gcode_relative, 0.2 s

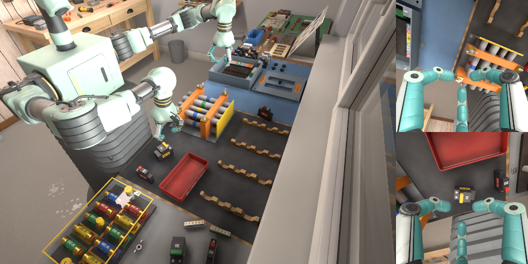R 397 20 904, -8 -3 -100, -74 -67 8, 43, tips 0 -30 132, 26 15 133, -26 15 133. L 445 446 1010, 0 0 -100, 77 -64 0, 33, tips 0 24 133, 21 -12 133, -21 -12 133. Base. Camera 814 -429 1492, -36 61 -70, 88 48 -4

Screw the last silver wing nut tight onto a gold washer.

T1 G91 G1 X17.1 Y-43.7 Z-6.3 A-1.0 B1.5 C-4.6 S43.4
T2 G91 G1 X0.0 Y0.0 Z0.0 A0.0 B0.0 C0.0 S33.1
